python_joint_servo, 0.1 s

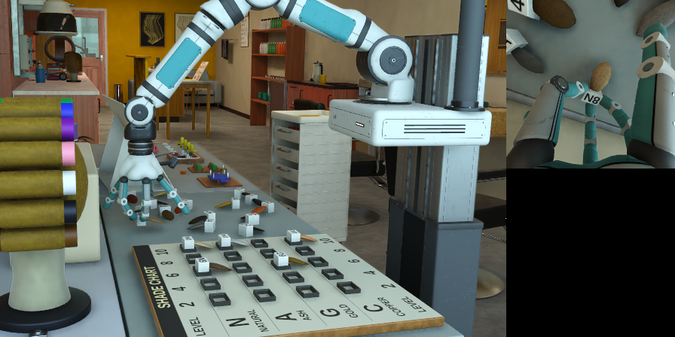R joints 3 56 85 0 38 -71, 659 -28 41, 0 0 -100, 37 93 0, 25, tips 0 -21 145, 104 -34 137, 12 19 146, -11 14 144, -103 -34 137. Torso joints 835. Base. Camera 684 1479 433, -19 -96 -18, -98 19 2
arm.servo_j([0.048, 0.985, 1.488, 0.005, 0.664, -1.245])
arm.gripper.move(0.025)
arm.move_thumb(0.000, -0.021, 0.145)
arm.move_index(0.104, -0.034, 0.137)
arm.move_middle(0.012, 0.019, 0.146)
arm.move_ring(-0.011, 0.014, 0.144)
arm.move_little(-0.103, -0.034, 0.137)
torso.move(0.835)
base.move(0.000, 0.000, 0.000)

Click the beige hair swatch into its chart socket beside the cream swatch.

arm.servo_j([0.023, 0.922, 1.533, 0.004, 0.683, -1.219])
arm.gripper.move(0.009)
arm.move_thumb(0.000, -0.006, 0.137)
arm.move_index(0.098, -0.032, 0.141)
arm.move_middle(0.003, 0.003, 0.137)
arm.move_ring(-0.004, 0.006, 0.139)
arm.move_little(-0.097, -0.032, 0.141)
